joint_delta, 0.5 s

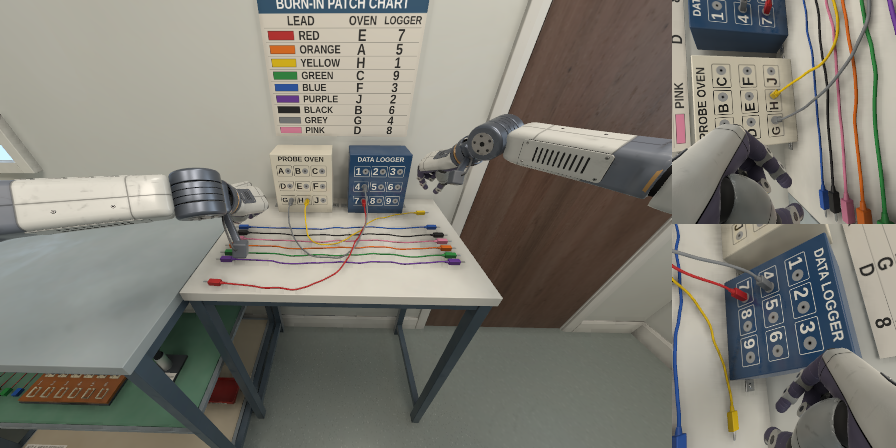R joints 120 43 -118 77 99 -41 -20, 728 -271 123, 38 -25 -89, 69 72 9, 7, tips 15 31 125, 15 62 125, 6 44 74, -10 41 66, -22 39 59. L joints 122 50 -116 116 52 -59 20, 614 229 94, 50 50 -70, -72 70 -1, 7, tips 15 -31 124, 15 -63 125, 7 -43 74, -10 -40 66, -21 -39 60. Torso joints 520. Base. Head 0 34. Camera 138 0 400, 83 0 -56, 0 -100 0

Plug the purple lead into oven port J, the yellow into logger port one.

R448400449360474476698500t500500500i499501500m500500499r500500500l501500499 L500466475557473280717501t500500500i500500500m500500500r500500499l500500500 B500500500 E499500
